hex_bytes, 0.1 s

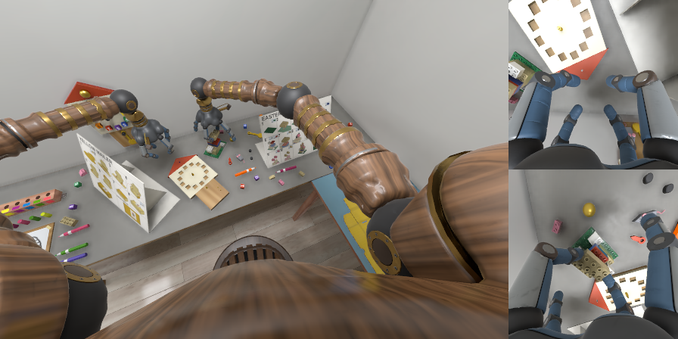R -222 738 646, 1 100 -1, -30 0 -95, 56, tips 0 -38 178, 116 0 177, 0 38 178, -116 0 177. L -468 699 514, 0 100 0, -35 0 -94, 73, tips 0 46 179, 46 0 179, 0 -46 179, -46 0 178. Base. Camera 857, 0 87 49, 100 0 0

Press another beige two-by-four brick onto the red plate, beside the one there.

800800800800800800C93800800800800800800800800800800800800800800800800800800A0B800800800800800800800800800800800800800800800
